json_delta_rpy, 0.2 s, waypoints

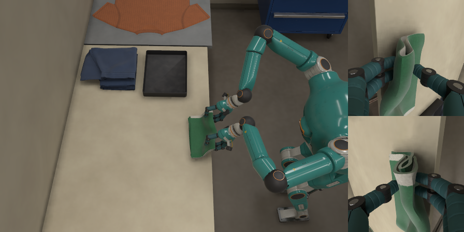R 618 -80 67, 66 -1 -75, -75 -1 -66, 21, tips 0 -18 143, 12 20 145, -12 20 145. L 622 84 65, 65 0 -76, 76 0 65, 21, tips 0 18 143, 12 -20 145, -12 -20 145. Base. Camera 791 1049 1651, 0 -58 -81, -100 0 0

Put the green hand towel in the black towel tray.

{"right": {"position": {"x": -1.3, "y": -0.4, "z": -3.3}, "rotation": {"roll": 0.3, "pitch": 2.9, "yaw": 0.0}, "grip": 0.27, "thumb": {"thumb_x": 0.0, "thumb_y": -8.7, "thumb_z": 2.8}, "index": {"index_x": 0.0, "index_y": 4.8, "index_z": 2.1}, "middle": {"middle_x": 0.0, "middle_y": 4.8, "middle_z": 2.1}}, "left": {"position": {"x": -1.3, "y": -0.4, "z": -2.3}, "rotation": {"roll": 0.3, "pitch": 2.9, "yaw": 0.0}, "grip": 0.27, "thumb": {"thumb_x": 0.0, "thumb_y": 7.9, "thumb_z": 3.3}, "index": {"index_x": 0.0, "index_y": -5.0, "index_z": 2.0}, "middle": {"middle_x": 0.0, "middle_y": -4.2, "middle_z": 1.5}}, "base": {"forward": 0.2, "left": 0.0, "turn_left": 0.0}}
